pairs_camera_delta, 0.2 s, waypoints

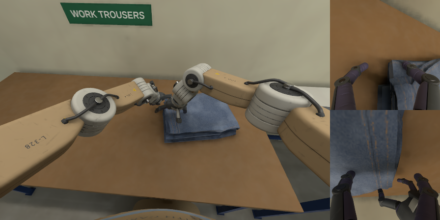R 30 7 677, -17 30 94, -99 -2 -17, 126, tips 0 -75 146, 0 74 146. L -14 -53 778, 25 6 97, 92 -32 -22, 75, tips 0 46 146, 0 -45 147. Base. Head 3 49. Camera 1414, 0 -66 -75

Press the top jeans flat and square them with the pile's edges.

R: position x=+0 y=+2 z=+3 thumb thumb_x=+0 thumb_y=+1 thumb_z=+0 index index_x=+0 index_y=-1 index_z=+0 | L: position x=+0 y=+3 z=+3 rotation rx=+0.0 ry=-0.1 rz=+0.0 grip=-1 thumb thumb_x=+0 thumb_y=+0 thumb_z=+0 index index_x=+0 index_y=+0 index_z=+0 | base forward=+0 left=+0 turn_left=+0.0
